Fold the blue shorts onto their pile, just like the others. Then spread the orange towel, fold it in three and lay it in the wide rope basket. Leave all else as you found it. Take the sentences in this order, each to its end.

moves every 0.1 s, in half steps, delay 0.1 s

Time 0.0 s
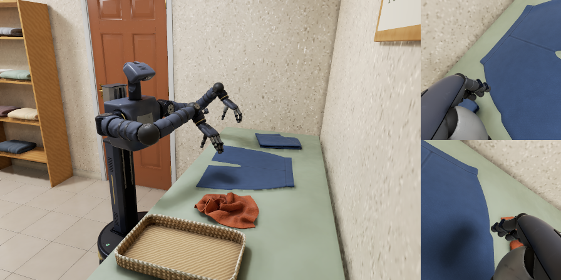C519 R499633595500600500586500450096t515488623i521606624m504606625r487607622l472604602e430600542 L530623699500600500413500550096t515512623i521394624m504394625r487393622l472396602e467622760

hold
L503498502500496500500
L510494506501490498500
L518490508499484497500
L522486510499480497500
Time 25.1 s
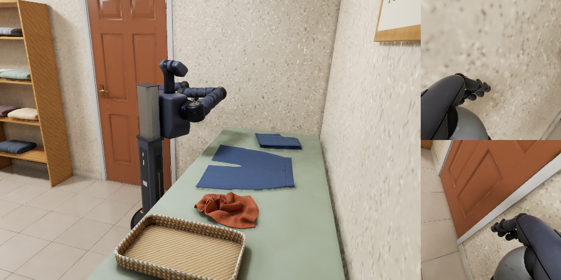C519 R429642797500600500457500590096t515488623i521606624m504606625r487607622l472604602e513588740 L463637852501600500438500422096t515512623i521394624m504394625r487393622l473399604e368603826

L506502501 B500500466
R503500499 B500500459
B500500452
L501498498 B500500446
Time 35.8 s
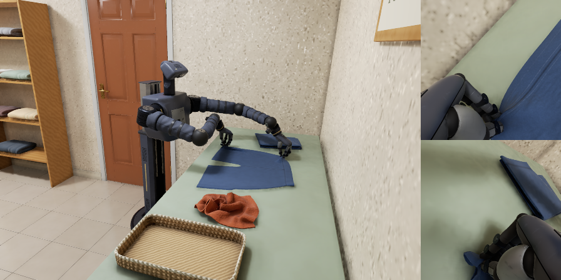C519 R522667706500600501581499558000t513538624i521549625m503549625r487547622l473548610e483626613 L612669661500600501412499548002t516466625i522449626m504448626r488453622l472451610e548615742

R491452460504502500500e490468457 L494468474503502499500
R490450457504502500500t506532485e490446450 L493466473503502499500
R490446453503502499500e487446451 L494464471504502498500
R489444452503502499500e481460452 L495462469504502498500
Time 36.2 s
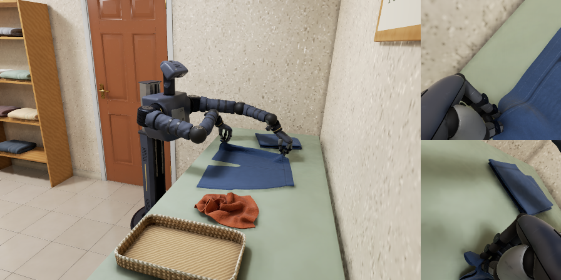C519 R520656697501600504582497556000t513539624i521550625m503549625r487547622l473548610e481619604 L611662656500600503413499549002t516466625i522449626m504448626r488453622l472451610e549612737

R488442449504504500500e474472448 L494462466503502499500
R489442447504504500500e472474449 L492462465503502499500
R489444447504502500500 L492464465503502499500
R488448449505502499500 L493466468505502499500
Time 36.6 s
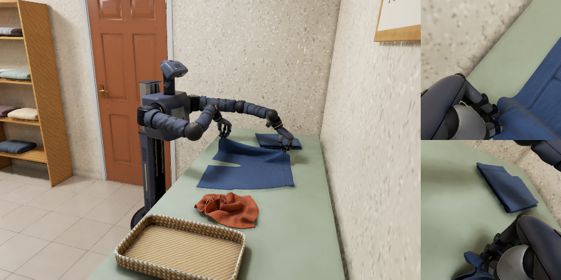C519 R518644687502600507584495554000t513539624i521550625m503549625r487547622l473548610e476612594 L609654649501600506414498550002t516466625i522449626m504448626r488453622l472451610e549608731

R488452449 L493468468
R489454447503504499500e470496464 L493470468503504499500
R489456447504504500500 L494472466503504499500
R488460449504502500500 L493474468505502499500
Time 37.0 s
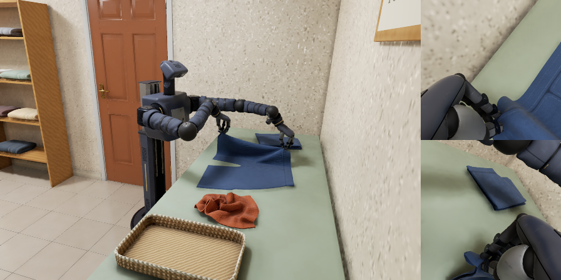C519 R516634676503599511585492552000t513539624i521550625m503549625r487547622l473548610e469609584 L608647642502600508415498552002t516466625i522449626m504448626r488453622l472451610e549605723

R490460450504502498500 L494472466
R490464453504504498500 L493474468503502499500
R491466456504504500500 L493478473503502499500
R492470458 L493480475503502499500
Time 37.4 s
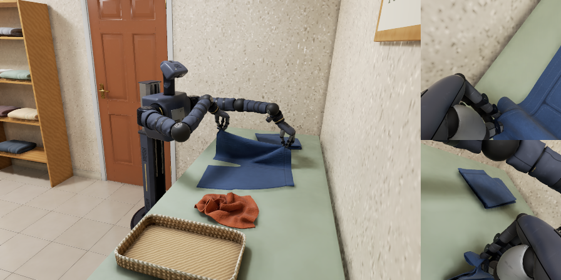C519 R514626665504599514586489550000t513539624i521550625m503549625r487547622l473548610e461608577 L607642635503599511415496553002t516466625i522449626m504448626r488453622l472451610e547602715

R491472463503502499500 L495482476503502499500
R492476465503502499500 L495484476
R492480470503502499500 L495486481501502498500
R493484475 L497488485
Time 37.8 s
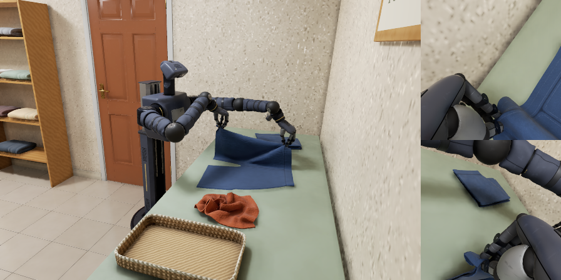C519 R512620657505599516586488549000t513539624i521550625m503549625r487547622l473548610e455606572 L606638630503599513416496554002t516466625i522449626m504448626r488453622l472451610e545600708

R496490484 L499492490501500498500
hold
hold
hold
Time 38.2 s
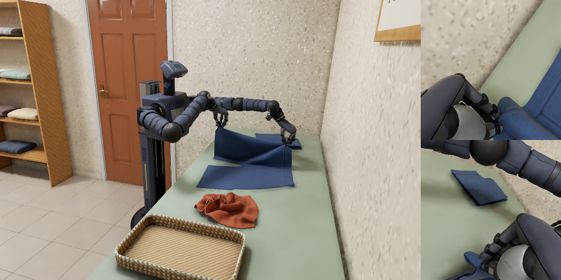C519 R511618654505599516587487548000t513539624i521550625m503549625r487547622l473548610e452606570 L605637628504599513416496554002t516466625i522449626m504448626r488453622l472451610e544599705

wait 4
R500498500
hold
hold
hold
B500500499
R499500502 L501500503 B500500498
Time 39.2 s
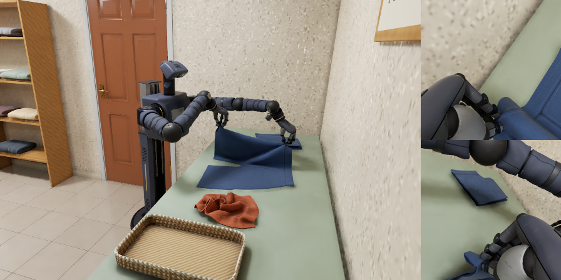C519 R512618654505599516587488548000t513539624i521550625m503549625r487547622l473548610e452606570 L605637628504599513416496554002t516466625i522449626m504448626r488453622l472451610e544599705

B500500496
R501500503 L501498505 B500500495
R502500504501498498500 L502498508 B500500494
R501500505 L505498512502498501500e501492505 B500500493
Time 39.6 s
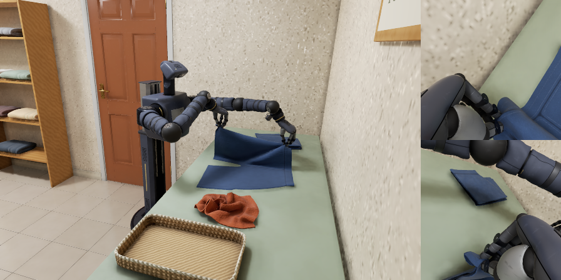C519 R511618654505599516587488548000t513539624i521550625m503549625r487547622l473548610e451606570 L605637627504599513417496555002t516466625i522449626m504448626r488453622l472451610e544599705

R502498508502498501500 L507500516e502492508 B500500491
R504498509 L506498517500496500500 B500500489
R504500509500496500500 L507500520 B500500488
R505500512 L509498524500496500500 B500500487
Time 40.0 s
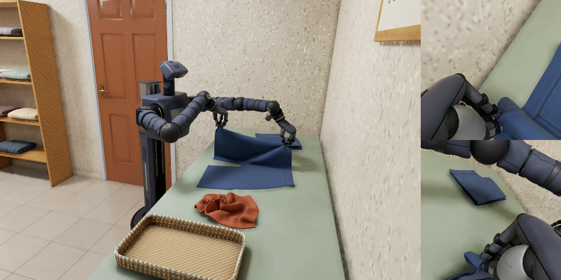C519 R511618653505598517587487547000t513539624i521550625m503549625r487547622l473548610e449606570 L604637626504599514417496556002t516466625i522449626m504448626r488453622l472451610e545598704

R505500515500496500500 L511500529500496500500 B500500487
R509498517500494500500 L512500532500496500500 B500500486
R509498517500494500500 L514500536500494500500 B500500484
R508500518500494500500 L514498536500494500500 B500500482
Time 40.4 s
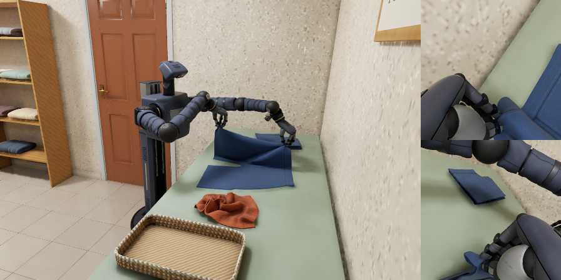C519 R511618652505598517588487547000t513539624i521550625m503549625r487547622l473548610e447606570 L604637625504599514418496557002t516466625i522449626m504448626r488453622l472451610e547598704

R508500518500494500500 L515498539500494500500 B500500482
R510500519500494500500 L515500541500494500500 B500500481
R510500522500494500500 L518500545500492500500 B500500480
R511500525500492500500 L519500548500492500500 B500500479
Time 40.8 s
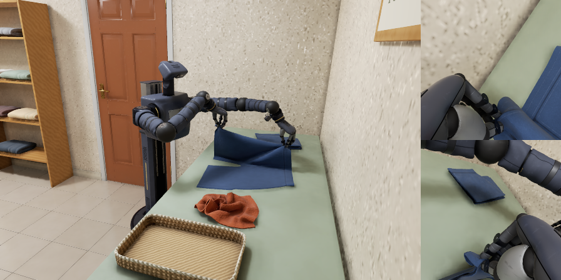C519 R510618651505598517588487546000t513539624i521550625m503549625r487547622l473548610e444606571 L603637623505599513418496557002t516466625i522449626m504448626r488453622l472451610e550599705

R512498523500492500500 L519498550500492500500e512496539 B500500479
R511498525500492500500 L521500551500492500500e511494541 B500500478
R511498525498492499500 L520498553500492500500 B500500477
R512500528500492500500 L521500556500492500500 B500500476
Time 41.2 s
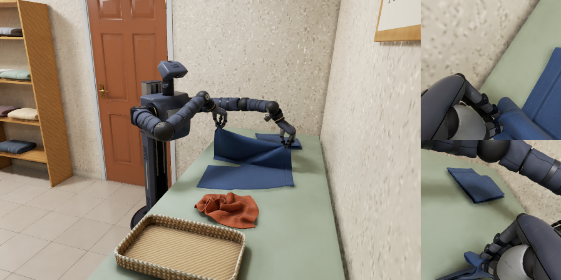C519 R510618651505598517588487545000t513539624i521550625m503549625r487547622l473548610e441606573 L603637622505599513418496557002t516466625i522449626m504448626r488453622l472451610e553598705

R514500529501492498500 L523498557500492500500 B500500476
R514500529501492498500 L524500558500490500500 B500500476
R514500529500490500500 L523498560500490500500 B500500476
R514500529500490500500 L523498560502490501500 B500500475
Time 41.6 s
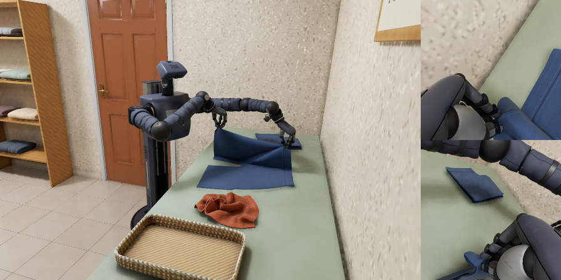C519 R510618651506598517588487545000t513539624i521550625m503549625r487547622l473548610e437606575 L603637621505599513419496558002t516466625i522449626m504449626r488453622l472451610e556599706

R514498531500490500500 L525500561502490501500 B500500474
R515498530500492500500 L525500561500490500500 B500500474
R515500530500490500500e524492518 L526500563500490500500e506494554 B500500475
R514500531500490500500 L525500565500490500500e506498554 B500500475
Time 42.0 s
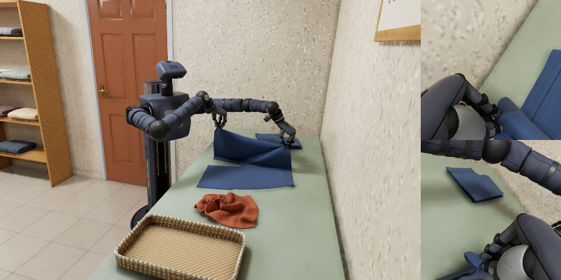C519 R510618650506598517589487544000t513539624i521550625m503549625r487547622l473548610e434606578 L602637620505599513419496558002t516466625i522449626m504449626r488453622l472451610e559600705

R514498531500490500500 L525498565500490500500e505500551 B500500475
R514500531500490500500 L524498562500490500500 B500500475
R515500530500490500500 L527498562500490500500 B500500475
R515500530501490498500 L525498561500490500500 B500500476
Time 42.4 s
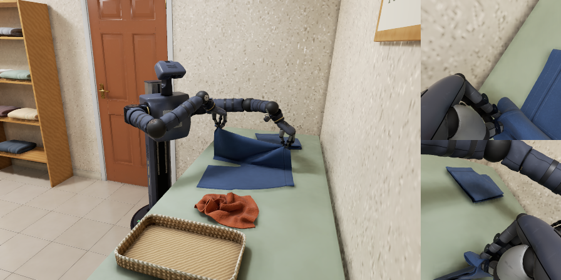C519 R510618651505598517589488545000t513539624i521550625m503549625r487547622l473548610e431605581 L602637621505599513419496558002t516466625i522449626m504449626r488453622l472451610e561600706

R515498530501490498500 L524500562502490501500 B500500476
R514500529500492500500 L524500562502490501500 B500500477
R514500529500492500500 L523500560500492500500 B500500477
R514500529500490500500 L524498558500492500500 B500500478
